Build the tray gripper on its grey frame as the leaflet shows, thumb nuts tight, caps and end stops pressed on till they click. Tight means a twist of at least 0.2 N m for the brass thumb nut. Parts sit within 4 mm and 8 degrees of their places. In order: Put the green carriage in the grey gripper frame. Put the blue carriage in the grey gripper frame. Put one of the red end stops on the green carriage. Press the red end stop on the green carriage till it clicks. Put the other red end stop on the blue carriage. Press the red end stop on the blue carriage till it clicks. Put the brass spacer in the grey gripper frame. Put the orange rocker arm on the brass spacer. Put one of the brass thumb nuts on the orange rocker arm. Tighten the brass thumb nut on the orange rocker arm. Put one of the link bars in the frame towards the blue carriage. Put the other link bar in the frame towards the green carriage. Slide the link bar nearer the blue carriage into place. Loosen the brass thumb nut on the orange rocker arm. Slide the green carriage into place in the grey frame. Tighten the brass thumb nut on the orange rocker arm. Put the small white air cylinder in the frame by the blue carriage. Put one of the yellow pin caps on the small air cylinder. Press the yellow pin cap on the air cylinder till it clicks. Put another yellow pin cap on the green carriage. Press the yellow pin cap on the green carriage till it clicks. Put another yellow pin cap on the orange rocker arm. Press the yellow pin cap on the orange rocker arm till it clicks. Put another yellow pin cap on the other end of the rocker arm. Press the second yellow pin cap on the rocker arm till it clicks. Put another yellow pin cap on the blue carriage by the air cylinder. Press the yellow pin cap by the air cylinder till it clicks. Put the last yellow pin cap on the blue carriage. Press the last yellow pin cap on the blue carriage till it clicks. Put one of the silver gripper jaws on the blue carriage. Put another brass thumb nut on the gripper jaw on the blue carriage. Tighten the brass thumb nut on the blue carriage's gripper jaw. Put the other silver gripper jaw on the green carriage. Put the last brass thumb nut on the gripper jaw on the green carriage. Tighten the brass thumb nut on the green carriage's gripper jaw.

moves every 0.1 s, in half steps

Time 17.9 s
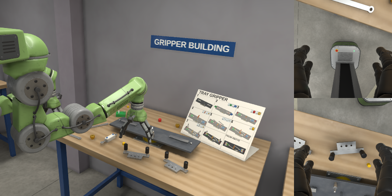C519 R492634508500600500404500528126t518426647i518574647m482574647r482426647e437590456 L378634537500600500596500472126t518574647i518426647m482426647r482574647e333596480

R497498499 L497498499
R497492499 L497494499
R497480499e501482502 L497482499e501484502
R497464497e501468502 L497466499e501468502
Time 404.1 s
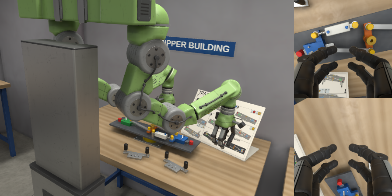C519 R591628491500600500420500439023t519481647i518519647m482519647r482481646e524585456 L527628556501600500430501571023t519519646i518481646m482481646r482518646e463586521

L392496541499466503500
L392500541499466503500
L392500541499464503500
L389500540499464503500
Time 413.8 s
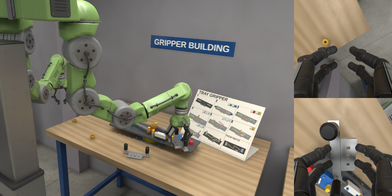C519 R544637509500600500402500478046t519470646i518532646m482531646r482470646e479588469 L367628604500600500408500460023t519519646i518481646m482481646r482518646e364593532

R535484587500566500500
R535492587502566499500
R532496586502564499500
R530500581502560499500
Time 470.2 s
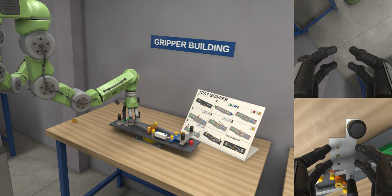C519 R480635558500600499451501587046t518470646i518531646m482531646r482470646e423590507 L314628637500600500408500460023t519519646i518481646m482481646r482518646e311593565

R466498604503458501500
R467498603502458499500
R469500602502458499500
R470500599503458501500
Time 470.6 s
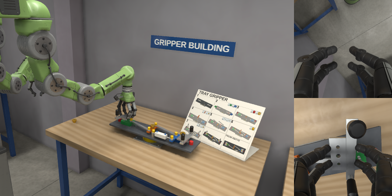C519 R473636580500600498427501568046t518470646i518531646m482531646r482470646e424586520 L314628637500600500408500460023t519519646i518481646m482481646r482518646e311593565

R473502590503462501500
R480508565504472498500
R488512538504482498500
R495506515
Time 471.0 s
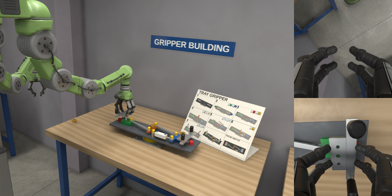C519 R469638593500600499415501553046t518470646i518531646m482531646r482470646e425582529 L314628637500600500408500460023t519519646i518481646m482481646r482518646e311593565

hold
R500498496
hold
hold
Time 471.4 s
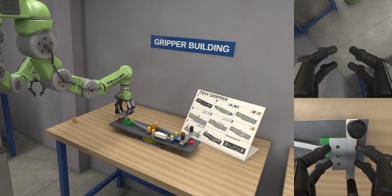C519 R469638593500600500415501553046t518470646i518531646m482531646r482470646e425582530 L314628637500600500408500460023t519519646i518481646m482481646r482518646e311593565

R499498498500498500500
R499506498
R501520497
R503528497501498502500
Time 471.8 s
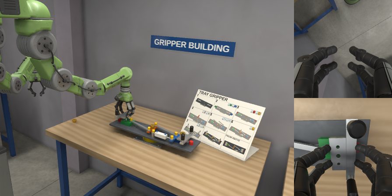C519 R469642593500600499415500552046t518470646i518531646m482531646r482470646e425582530 L314628637500600500408500460023t519519646i518481646m482481646r482518646e311593565

R501524497
R499520498
R498516496
R498508496
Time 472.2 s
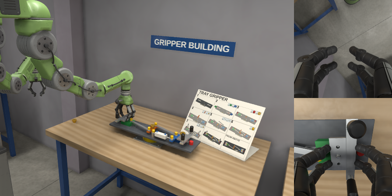C519 R470646593500600500414500552046t518470646i518531646m482531646r482470646e426583530 L314628637500600500408500460023t519519646i518481646m482481646r482518646e311593565

R499502498
hold
Re498490501
hold
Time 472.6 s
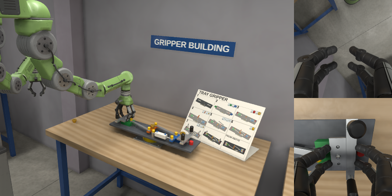C519 R470646593500600500414500552046t518470646i518531646m482531646r482470646e426583530 L314628637500600500408500460023t519519646i518481646m482481646r482518646e311593565

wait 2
R498498496t500512498i500482496m500482496r500517496
Rt500501500i500499500m500499500r500501500
Rt500499500i500501500m500501500r500499500
Rt500499500i500501500m500501500r500499500
Rt500498500i500501500m500501500r500499500
Rt500498500i500502500m500502500r500498500
Rt500495500i500505500m500505500r500495500
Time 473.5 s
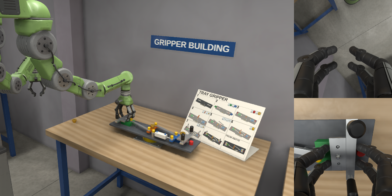C519 R469646593500600500414500552053t518466646i518535647m482534647r482466646e426583530 L314628637500600500408500460023t519519646i518481646m482481646r482518646e311593565

Rt500496500i500504500m500504500r500495500
Ri500502500
Rr500499500
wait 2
R499472498
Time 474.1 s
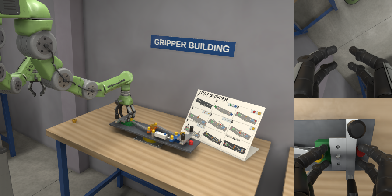C519 R469646593500600500414500552059t518463646i518538647m482538647r482462646e426583530 L314628637500600500408500460023t519519646i518481646m482481646r482518646e311593565

R493446499500498500500
R469432504500486500500
R441434510500474500500
R416454516500466500500
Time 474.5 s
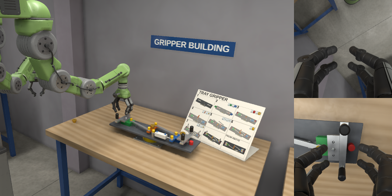C519 R463634595500600500410500543059t518463646i518538647m482538647r482462646e422581529 L314628637500600500408500460023t519519646i518481646m482481646r482518646e311593565

R398480521498462501500
R395496523498460501500
R392500522500458500500
R394498521500458500500
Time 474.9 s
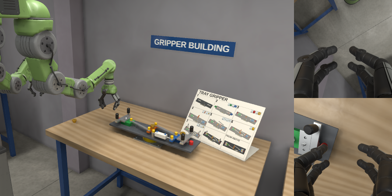C519 R441632600501600500401501515059t518463646i518538647m482538647r482462646e412583529 L314628637500600500408500460023t519519646i518481646m482481646r482518646e311593565

R394498521499460503500
R394498521499460503500
R395500518501460502500
R395500518501460502500
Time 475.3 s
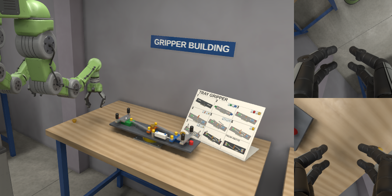C519 R418631605501600500401501484059t518463646i518538647m482538647r482462646e403583530 L314628637500600500408500460023t519519646i518481646m482481646r482518646e311593565

R396500520501460502500
R396502520501460502500
R397508519501460502500
R407528517500460500500
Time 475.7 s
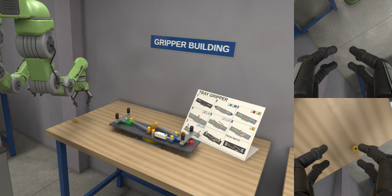C519 R395633610500600500410500456059t518463646i518538647m482538647r482462646e394582534 L314628637500600500408500460023t519519646i518481646m482481646r482518646e311593565

R421554514500462500500
R447576509501466502500
R473586503503472503500
R493574499503482501500
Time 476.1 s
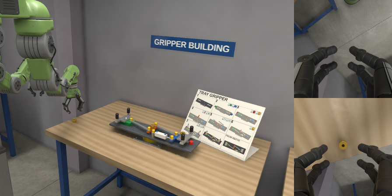C519 R383648612501600499425500434059t518463646i518538647m482538647r482462646e389585536 L314628637500600500408500460023t519519646i518481646m482481646r482518646e311593565

R501550497503494501500
R503524497
hold
hold
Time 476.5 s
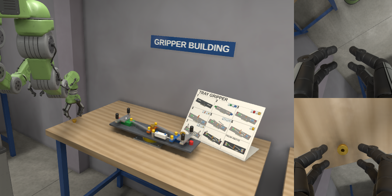C519 R383655612500600499427500432059t518463646i518538647m482538647r482462646e389586536 L314628637500600500408500460023t519519646i518481646m482481646r482518646e311593565

hold
hold
hold
R503498497
hold
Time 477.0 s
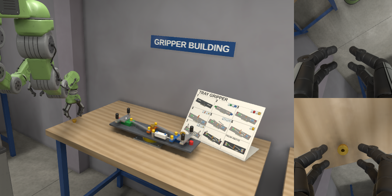C519 R383655612500600500427500432059t518463646i518538647m482538647r482462646e389586535 L314628637500600500408500460023t519519646i518481646m482481646r482518646e311593565

hold
hold
R501504497t500505500i500494500m500494500r500505500
R501512497t500511500i500489500m500489500r500511500
R501514497t500512500i500488500m500488500r500512500
